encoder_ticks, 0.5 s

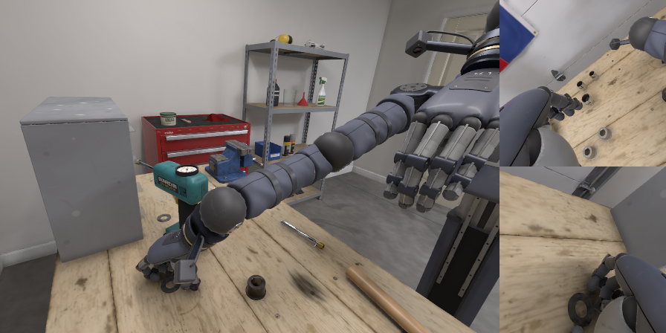R joints 69 4 -40 21 3 -69 61, 758 -271 -4, -7 -7 -99, 71 -71 1, 29, tips 16 17 107, 16 77 107, 6 44 75, -10 40 66, -21 39 60. L joints 107 19 -85 105 71 -93 85, 508 -11 279, 0 0 -100, -100 0 0, 96, tips 15 12 123, 21 -106 124, 4 -106 125, -13 -107 122, -28 -104 102. Torso joints 741. Camera 835 85 387, -53 -77 -36, -83 55 6
2830,2088,1588,2282,2084,1262,2746,29,16,17,107,16,77,107,6,44,75,-10,40,66,-21,39,60,3265,2259,1082,3242,2860,985,3014,96,15,12,123,21,-106,124,4,-106,125,-13,-107,122,-28,-104,102,741

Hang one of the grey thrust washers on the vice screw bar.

2836,2082,1590,2261,2087,1271,2743,21,17,23,107,17,73,108,6,44,75,-10,40,66,-21,39,60,3264,2259,1082,3240,2860,986,3013,96,15,12,123,21,-106,124,4,-106,125,-13,-107,122,-28,-104,102,741
